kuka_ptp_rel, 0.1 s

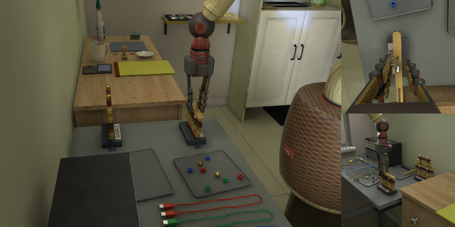R joints 18 9 39 99 0 33 -111, 498 -150 919, -1 0 -100, 100 7 -1, 26. Torso joints 252. Base. Camera 735 781 1384, -14 -88 -46, -99 14 3

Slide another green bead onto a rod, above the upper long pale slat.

PTP_REL {A1 0.01, A2 -0.68, A3 -0.43, A4 0.24, A5 0.01, A6 0.86, A7 -0.02}
